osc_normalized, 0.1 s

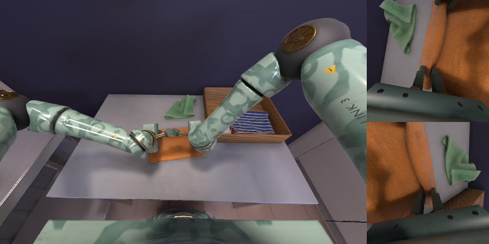R 480 -40 837, 61 10 -78, 78 8 62, 18. L 466 114 838, 63 -14 -77, -78 -7 -62, 18. Base. Head 0 52. Camera 153 0 1337, 61 0 -79, 0 -100 0

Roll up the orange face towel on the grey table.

[-0.020, -0.002, 0.026, -0.007, 0.020, -0.001, 0.67, -0.022, -0.001, 0.024, -0.007, 0.020, 0.000, 0.63, 0.000, 0.000, 0.000, 0.000, 0.000]
